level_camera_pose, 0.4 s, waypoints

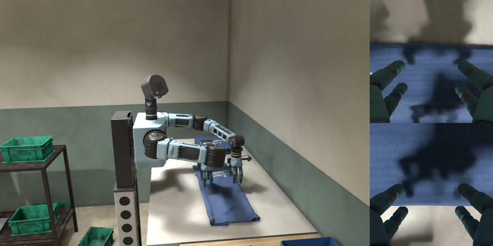R 110 746 1413, 0 100 0, 10 0 -100, 71, tips 19 -44 131, 19 43 131, -19 44 131, -19 -43 131. L 280 732 1431, 0 100 0, 9 0 -100, 71, tips 19 44 131, 19 -44 131, -19 -44 131, -19 43 131. Base. Camera 801, -1 27 96, 100 2 0
R528686603500600500510500400071t500500500i500500500m500500500r500500500 L570683608500600500509500400071t500500500i500500500m500500500r500500500 B500500500

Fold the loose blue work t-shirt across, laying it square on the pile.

R528687603500600500509500400072 L570687607500600500510500400072
